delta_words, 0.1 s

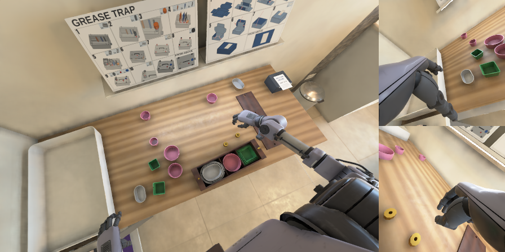R 276 825 352, -15 98 10, -76 -18 62, 14, tips 15 32 124, 22 62 125, 5 62 125, -11 40 66, -27 38 59. L -265 731 -144, -6 99 11, 51 12 -85, 96, tips 15 12 123, 26 -105 124, 5 -106 125, -16 -106 122, -40 -102 103. Base. Head -31 68. Camera 1731, 0 92 38, 100 0 0

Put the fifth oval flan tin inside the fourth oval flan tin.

R right 22 down 3 away 53 tipaway 3 cw 10 tipleft 2 close 1t500499500i500500500m500500500r500501500l500500499 L right 0 E501500
